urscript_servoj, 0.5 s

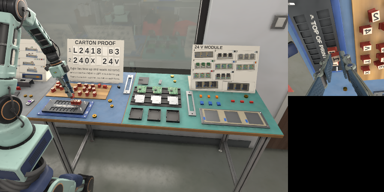R joints 11 30 18 113 -29 49 -67, 449 -30 80, -9 -23 -97, 99 6 -11, 20. Torso joints 337. Base. Camera -456 -591 746, 80 10 -59, 11 -99 -2
servoj([0.1870, 0.5171, 0.3192, 1.9729, -0.5022, 0.8630, -1.1773])
rq_move(218)
set_torso([0.337])
set_base([0.000, 0.000, 0.0000])

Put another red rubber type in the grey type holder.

servoj([0.1206, 0.5396, 0.3081, 1.9793, -0.4952, 0.8857, -1.0543])
rq_move(235)
